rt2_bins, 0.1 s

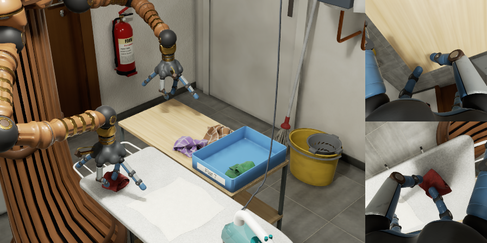R 433 -233 934, -3 1 -100, 11 99 0, 28, tips 0 -24 178, 146 0 158, 0 23 179, -146 0 157. L 417 412 979, 0 0 -100, -15 -99 0, 34, tips 0 27 179, 146 0 157, 0 -27 179, -146 0 158. Base. Camera 1269 -1575 2124, -32 80 -52, 93 36 -2

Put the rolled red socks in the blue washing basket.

0 128 128 131 128 128 128 219 128 128 128 128 128 128 128 128 128 128 128 128 128 128 128 128 128 128 210 128 128 128 128 128 128 128 128 128 128 128 128 128 128 128
